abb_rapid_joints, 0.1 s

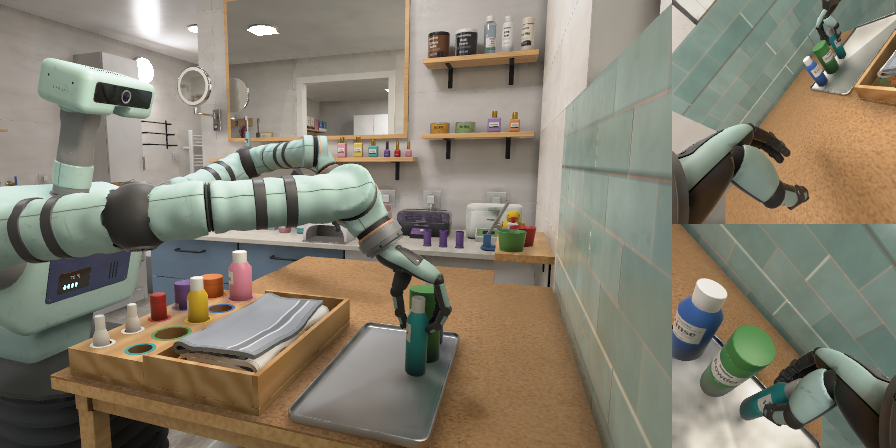R joints 116 18 -85 27 -118 75 -162, 761 -27 82, 0 0 -100, 100 -3 0, 23, tips 13 20 104, 18 54 106, 3 56 105. L joints 142 102 -113 111 115 -69 45, 534 348 154, 0 1 -100, -98 18 0, 42, tips 13 -12 105, 18 -66 106, 4 -67 105. Torso joints 144. Base. Camera 859 -653 307, -33 93 -14, 94 33 0
T_ROB_R: MoveAbsJ [115.7,17.8,-85.5,26.6,-118.2,74.6,-161.7], vmax, fine, tool0;
T_ROB_R: g_MoveTo 22.8;
T_ROB_R: Set_thumb [12.5,19.7,104.4];
T_ROB_R: Set_index [18.3,54.4,105.8];
T_ROB_R: Set_middle [3.0,55.7,105.3];
T_ROB_L: MoveAbsJ [141.9,102.0,-113.5,110.6,115.5,-69.3,44.9], vmax, fine, tool0;
T_ROB_L: g_MoveTo 41.7;
T_ROB_L: Set_thumb [12.5,-12.3,104.7];
T_ROB_L: Set_index [17.7,-66.4,105.8];
T_ROB_L: Set_middle [3.9,-66.7,105.3];
Set_torso [144.0];
Set_base [0.0,0.0,0.0];

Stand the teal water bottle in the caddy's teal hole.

T_ROB_R: MoveAbsJ [116.9,19.5,-85.8,29.1,-118.3,75.9,-161.2], vmax, fine, tool0;
T_ROB_R: g_MoveTo 8.3;
T_ROB_R: Set_thumb [14.5,33.7,101.4];
T_ROB_R: Set_index [17.2,46.3,103.3];
T_ROB_R: Set_middle [3.9,50.7,103.3];
T_ROB_L: MoveAbsJ [141.9,102.1,-113.5,110.6,115.4,-69.4,45.0], vmax, fine, tool0;
T_ROB_L: Set_thumb [12.4,-11.8,104.7];
T_ROB_L: Set_index [17.6,-65.8,105.8];
T_ROB_L: Set_middle [3.9,-66.8,105.3];
Set_base [0.1,0.1,0.0];
